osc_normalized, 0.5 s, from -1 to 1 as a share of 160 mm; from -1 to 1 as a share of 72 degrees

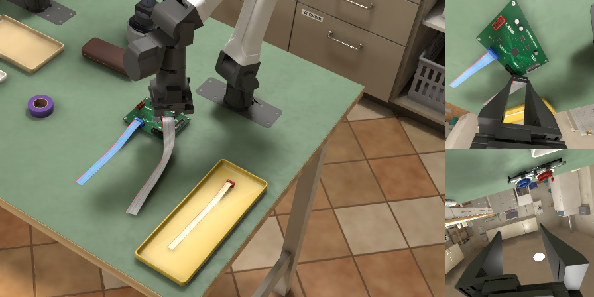R 353 -305 134, 95 10 -30, -8 99 8, 75. L 240 229 63, 12 12 -99, -68 73 0, 29. Camera 1180 862 1148, -61 -32 -72, -53 84 8

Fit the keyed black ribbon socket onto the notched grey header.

[0.000, 0.000, 0.000, 0.000, 0.000, 0.000, -1.00, -0.117, 0.051, -0.004, 0.001, 0.001, 0.518, 0.50]
